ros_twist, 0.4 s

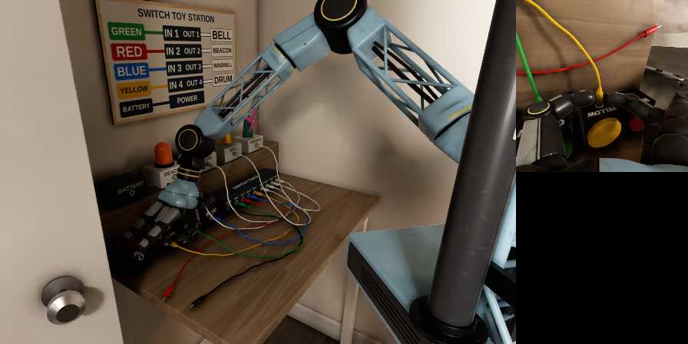R 440 592 38, -27 28 -92, -64 66 39, 20, tips 0 -23 158, 30 125 156, 0 20 160, -30 126 156. Base. Camera -346 504 528, 92 -17 -35, -18 -98 0

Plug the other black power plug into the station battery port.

twist: {linear: {x: -0.001, y: -0.009, z: 0.014}, angular: {x: 0.00, y: -0.02, z: 0.00}}
gripper: {position: 0.019}
thumb: {thumb_x: 0.000, thumb_y: 0.000, thumb_z: 0.000}
index: {index_x: 0.000, index_y: 0.000, index_z: 0.000}
middle: {middle_x: 0.000, middle_y: 0.000, middle_z: 0.000}
ring: {ring_x: 0.000, ring_y: 0.000, ring_z: 0.000}
cmd_vel: {linear: {x: 0.000, y: 0.000}, angular: {z: 0.000}}
